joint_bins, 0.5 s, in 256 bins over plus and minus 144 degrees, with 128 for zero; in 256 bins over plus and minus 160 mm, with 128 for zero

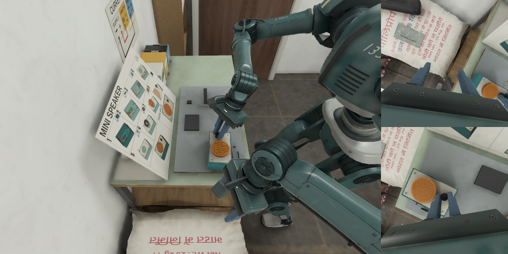R joints 74 14 -88 100 -122 77 51, 450 60 902, 31 22 -93, 59 -81 0, 17. L joints 93 72 -95 118 -107 78 63, 451 328 972, 32 7 -94, 24 -97 1, 66. Torso joints 401. Base. Camera 517 496 1489, 5 -62 -78, -100 -4 -3

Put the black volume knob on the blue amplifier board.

129 128 129 129 129 129 128 1 128 128 128 128 128 128 128 154 128 128 128 128
